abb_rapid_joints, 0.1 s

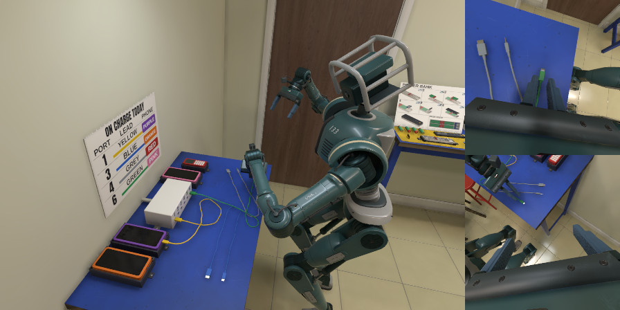R joints 38 70 4 134 -74 97 6, 338 -254 259, 37 44 -82, 77 -64 0, 110. L joints 55 36 -64 111 -102 70 -22, 410 13 41, 2 -58 -82, -100 -4 0, 18. Torso joints 318. Base. Camera 289 1052 782, 18 -83 -52, -97 -24 4
T_ROB_R: MoveAbsJ [38.4,69.8,4.0,133.6,-73.6,97.5,5.9], vmax, fine, tool0;
T_ROB_R: g_MoveTo 110.0;
T_ROB_L: MoveAbsJ [55.3,35.8,-64.0,111.4,-101.6,70.2,-21.9], vmax, fine, tool0;
T_ROB_L: g_MoveTo 17.7;
Set_torso [317.6];
Set_base [0.0,0.0,0.0];

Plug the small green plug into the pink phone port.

T_ROB_R: MoveAbsJ [38.5,69.8,3.9,133.6,-73.6,97.5,5.9], vmax, fine, tool0;
T_ROB_L: MoveAbsJ [54.4,34.0,-65.2,109.9,-103.8,69.0,-21.6], vmax, fine, tool0;
T_ROB_L: g_MoveTo 16.3;
Set_base [0.3,0.0,0.0];
